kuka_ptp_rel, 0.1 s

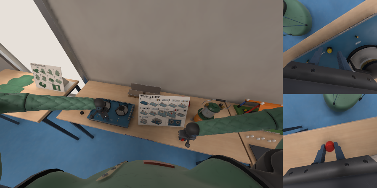R joints 68 70 -130 131 -143 55 -85, 346 -359 34, 0 0 -100, 25 97 0, 28. L joints 77 56 -119 118 62 -59 12, 555 280 84, -1 -1 -100, 86 51 -1, 47. Torso joints 884. Base. Head -4 49. Camera 140 -7 860, 65 -4 -75, -7 -100 0

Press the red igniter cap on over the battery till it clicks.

R: PTP_REL {A1 -1.67, A2 -1.69, A3 3.43, A4 0.87, A5 1.13, A6 2.75, A7 0.88}
R: GRIP(1.4)
L: PTP_REL {A1 1.70, A2 1.73, A3 -0.08, A4 0.39, A5 1.50, A6 -0.39, A7 -3.78}
